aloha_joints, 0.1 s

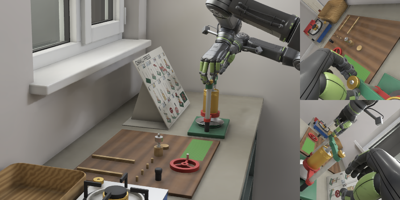R joints 53 31 -32 64 116 -84 -85, 554 -134 207, 11 59 -80, -15 80 58, 30, tips 15 25 124, 21 69 125, 4 70 125, -12 70 122, -28 72 109. L joints 113 16 -117 98 97 -103 158, 455 133 217, -1 -1 -100, -10 -100 1, 23, tips 15 -24 125, 24 -62 126, 7 -63 125, -10 -40 66, -21 -39 60. Torso joints 406. Base. Camera -393 1657 588, 57 -78 -25, -80 -60 2
[1.965, 0.282, -2.033, 1.711, 1.687, -1.793, 2.763, 0.24, 0.015, -0.024, 0.125, 0.024, -0.062, 0.126, 0.007, -0.063, 0.125, -0.010, -0.040, 0.066, -0.021, -0.039, 0.060, 0.933, 0.538, -0.566, 1.112, 2.024, -1.458, -1.476, 0.31, 0.015, 0.025, 0.124, 0.021, 0.069, 0.125, 0.004, 0.070, 0.125, -0.012, 0.070, 0.122, -0.028, 0.072, 0.109, 0.406, 0.000, 0.000, 0.000]

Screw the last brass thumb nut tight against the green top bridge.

[2.006, 0.333, -2.052, 1.855, 1.542, -1.695, 2.581, 0.20, 0.015, -0.027, 0.124, 0.024, -0.059, 0.126, 0.007, -0.060, 0.125, -0.010, -0.040, 0.066, -0.021, -0.039, 0.059, 0.932, 0.539, -0.566, 1.116, 2.024, -1.457, -1.474, 0.32, 0.015, 0.025, 0.124, 0.021, 0.070, 0.125, 0.004, 0.070, 0.125, -0.012, 0.070, 0.122, -0.028, 0.072, 0.109, 0.406, 0.000, 0.000, 0.000]
